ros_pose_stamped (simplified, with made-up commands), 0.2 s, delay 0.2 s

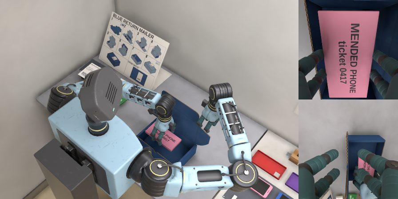R 463 -187 272, 1 10 -99, -100 2 0, 30, tips 19 -23 131, 19 23 131, -19 23 131, -19 -23 131. L 385 -18 113, -1 0 -100, 100 -1 -1, 72, tips 19 44 131, 19 -44 131, -19 -44 131, -19 44 131. Base. Camera -309 -546 1410, 48 43 -77, 66 -75 0
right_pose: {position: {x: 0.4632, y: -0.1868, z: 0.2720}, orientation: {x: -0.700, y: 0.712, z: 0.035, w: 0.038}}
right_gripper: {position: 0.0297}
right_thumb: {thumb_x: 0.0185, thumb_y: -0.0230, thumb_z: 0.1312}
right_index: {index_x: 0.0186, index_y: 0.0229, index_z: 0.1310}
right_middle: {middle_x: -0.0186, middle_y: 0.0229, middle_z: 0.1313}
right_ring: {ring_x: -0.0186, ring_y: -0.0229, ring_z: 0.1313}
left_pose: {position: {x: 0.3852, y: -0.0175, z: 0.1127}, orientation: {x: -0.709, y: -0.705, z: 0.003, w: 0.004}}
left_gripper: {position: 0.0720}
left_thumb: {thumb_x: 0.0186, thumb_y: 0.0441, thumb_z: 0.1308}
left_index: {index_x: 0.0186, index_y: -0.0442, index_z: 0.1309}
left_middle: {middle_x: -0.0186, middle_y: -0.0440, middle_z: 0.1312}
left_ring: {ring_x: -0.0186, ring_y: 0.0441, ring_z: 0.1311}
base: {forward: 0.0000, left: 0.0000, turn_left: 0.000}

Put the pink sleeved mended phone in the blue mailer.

right_pose: {position: {x: 0.4629, y: -0.1860, z: 0.2722}, orientation: {x: -0.701, y: 0.712, z: 0.034, w: 0.037}}
right_gripper: {position: 0.0292}
right_thumb: {thumb_x: 0.0185, thumb_y: -0.0223, thumb_z: 0.1304}
right_index: {index_x: 0.0186, index_y: 0.0228, index_z: 0.1311}
right_middle: {middle_x: -0.0186, middle_y: 0.0227, middle_z: 0.1306}
right_ring: {ring_x: -0.0186, ring_y: -0.0227, ring_z: 0.1306}
left_pose: {position: {x: 0.3877, y: -0.0341, z: 0.1131}, orientation: {x: -0.711, y: -0.704, z: 0.004, w: -0.001}}
left_gripper: {position: 0.0571}
left_thumb: {thumb_x: 0.0186, thumb_y: 0.0352, thumb_z: 0.1308}
left_index: {index_x: 0.0186, index_y: -0.0289, index_z: 0.1301}
left_middle: {middle_x: -0.0186, middle_y: -0.0293, middle_z: 0.1308}
left_ring: {ring_x: -0.0186, ring_y: 0.0291, ring_z: 0.1308}
base: {forward: 0.0002, left: 0.0000, turn_left: 0.000}
